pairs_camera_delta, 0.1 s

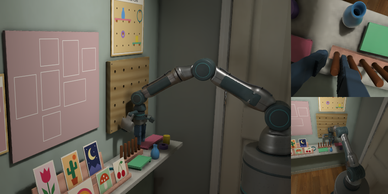R -38 246 1795, -2 98 19, -45 16 -88, 27. Base. Camera 665, 2 -98 -19

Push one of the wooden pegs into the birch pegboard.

position x=+0 y=-1 z=-1 rotation rx=+0.0 ry=-0.6 rz=+0.3 grip=-27 | base forward=+0 left=+0 turn_left=+0.0
